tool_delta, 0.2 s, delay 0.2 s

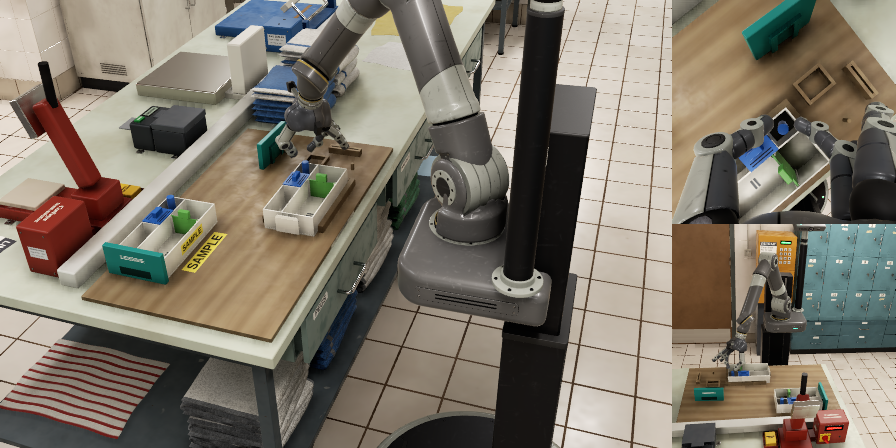R -129 943 1770, -18 91 37, 89 -1 46, 27, tips 0 -26 175, 30 111 169, 0 24 178, -30 107 170. Base. Camera 1946, -3 56 83, 100 5 0

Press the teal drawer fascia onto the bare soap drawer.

R549496511488501527504t500498501i500514488m500501500r500517488 B500500500
